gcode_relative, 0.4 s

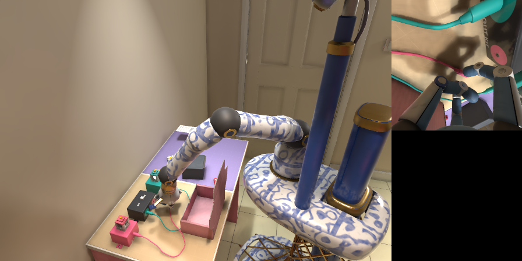R 427 360 18, 27 -15 -95, 82 -48 31, 31, tips 0 28 103, 18 11 132, -19 11 132. Base. Camera -244 846 892, 61 -61 -51, -73 -69 -4

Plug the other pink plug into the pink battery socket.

G91 G1 X-1.9 Y2.2 Z-15.3 A0.0 B0.0 C0.0 S31.2
